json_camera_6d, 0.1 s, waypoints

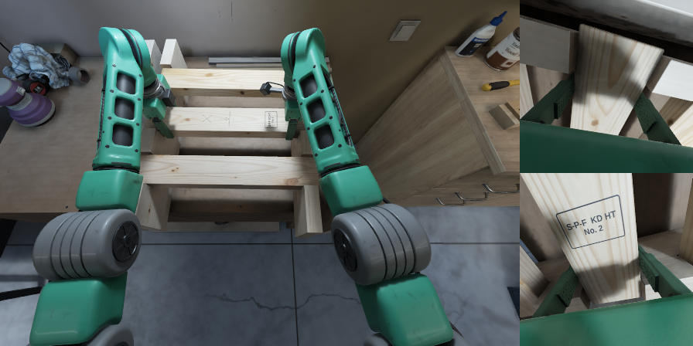R 93 -158 642, 1 37 93, 1 -93 37, 89. L -283 -164 644, 0 37 93, 1 -93 37, 89. Base. Camera 634, 0 -37 -93
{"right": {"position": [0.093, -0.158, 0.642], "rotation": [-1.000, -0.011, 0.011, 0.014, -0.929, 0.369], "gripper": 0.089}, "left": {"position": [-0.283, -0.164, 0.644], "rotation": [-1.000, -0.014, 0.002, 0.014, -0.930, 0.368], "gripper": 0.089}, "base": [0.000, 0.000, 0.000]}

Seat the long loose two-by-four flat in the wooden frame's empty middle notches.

{"right": {"position": [0.093, -0.158, 0.642], "rotation": [-1.000, -0.008, 0.011, 0.011, -0.928, 0.371], "gripper": 0.104}, "left": {"position": [-0.283, -0.163, 0.645], "rotation": [-1.000, -0.014, 0.001, 0.013, -0.929, 0.370], "gripper": 0.104}, "base": [0.000, -0.001, 0.000]}
